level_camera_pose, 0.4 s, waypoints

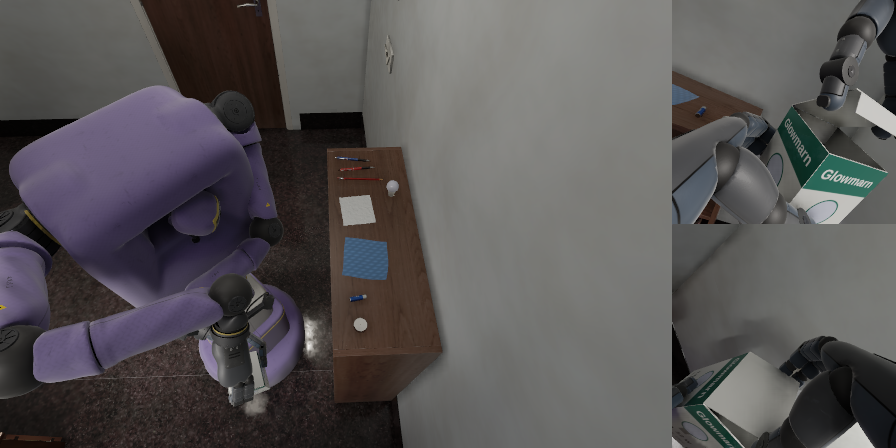R -202 723 127, -40 91 -6, 34 9 -94, 65, tips 17 0 106, 26 80 107, 7 80 107. L -204 815 157, 36 43 -83, -92 -2 -40, 65, tips 16 -1 106, 26 -81 107, 7 -81 107. Camera 2015, 0 83 56, 100 0 0
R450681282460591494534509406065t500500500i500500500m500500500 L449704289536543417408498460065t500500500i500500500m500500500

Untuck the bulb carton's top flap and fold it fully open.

R450680282459591493535508407050t500511501i500493500m500497500 L449704289536541416408498460050t501485500i500512500m500506500
